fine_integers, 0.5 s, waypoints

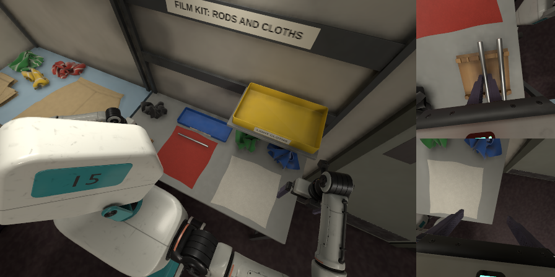R 352 -503 212, 0 0 -100, 0 -100 0, 128. L 352 349 28, 0 -1 -100, -100 10 0, 14. Base. Camera 77 -259 973, 44 22 -87, 43 -90 -1
35151,-50344,21248,31415,-4,-2,12800,35168,34919,2776,21090,-23252,75,1397,0,0,0

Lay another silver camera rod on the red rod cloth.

35147,-50344,21249,31415,-5,0,12800,35168,34927,4074,21094,-23250,92,0,-9,-1,-3
